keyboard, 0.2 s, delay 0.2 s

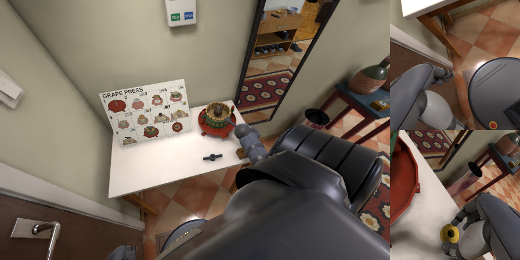R 267 725 471, 2 100 2, 75 -3 66, 18, tips 15 21 125, 15 64 125, 7 44 71, -9 40 63, -21 39 57. L -216 683 -58, 37 87 -32, 45 -47 -76, 96, tips 15 12 123, 21 -106 124, 4 -106 125, -13 -107 122, -28 -104 102. Base. Head -39 53. Camera 742, -2 80 60, 100 2 0

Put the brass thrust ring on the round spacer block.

R> a2 r38 w2 q7 x16 middle 0 0 -2 ring -1 0 -2
